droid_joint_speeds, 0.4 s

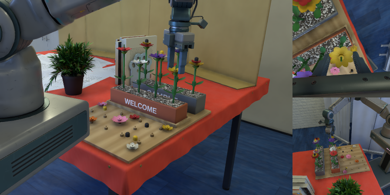R joints -115 -66 -106 95 -66 73 61, 567 -200 200, -1 1 -100, -61 -79 0, 53. Torso joints 563. Base. Camera -351 -485 442, 86 37 -34, 40 -91 4

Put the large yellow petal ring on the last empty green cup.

[0.00, 0.00, 0.00, 0.00, 0.00, 0.00, 0.00, 0.38, 0.000, 0.000, 0.000, 0.000]
